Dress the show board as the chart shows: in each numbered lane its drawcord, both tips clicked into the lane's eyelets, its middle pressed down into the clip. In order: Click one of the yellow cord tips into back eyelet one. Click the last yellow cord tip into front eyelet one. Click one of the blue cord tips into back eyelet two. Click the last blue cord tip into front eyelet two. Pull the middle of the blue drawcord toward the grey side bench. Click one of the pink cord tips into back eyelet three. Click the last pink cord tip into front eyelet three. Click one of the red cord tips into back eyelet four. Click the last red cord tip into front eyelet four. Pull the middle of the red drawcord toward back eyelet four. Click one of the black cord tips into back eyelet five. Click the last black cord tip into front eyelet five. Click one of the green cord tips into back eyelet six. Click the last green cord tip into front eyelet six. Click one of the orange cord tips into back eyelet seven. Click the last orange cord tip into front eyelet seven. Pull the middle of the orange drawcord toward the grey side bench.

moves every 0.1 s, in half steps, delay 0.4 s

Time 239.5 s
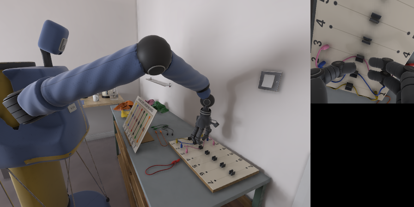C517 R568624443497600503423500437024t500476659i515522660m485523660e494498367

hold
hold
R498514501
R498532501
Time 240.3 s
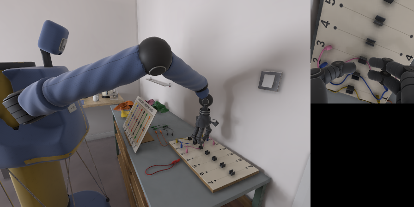C517 R569627444500600500424500435024t500476659i515522660m485523660e495499370

R498518501
R498516501e509530498
Re509528498
R498502501
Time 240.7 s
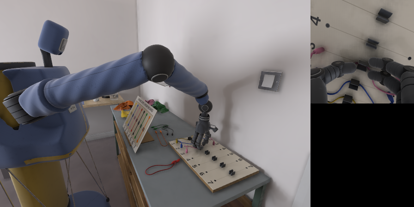C517 R569635444500600500424500435024t500476659i515522660m485523660e497505371

hold
hold
R498482501
R498462501t500502499i500498499m500498499
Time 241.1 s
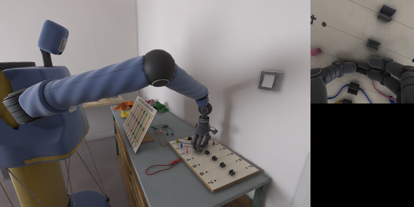C517 R569638444500600500424500435024t500476659i515522660m485523660e498508370

R498438501m500498499
R494424501500498500500t500502499
R483424494500488500500t500500501i500500501m500500501
R475436486500476500500i500501501
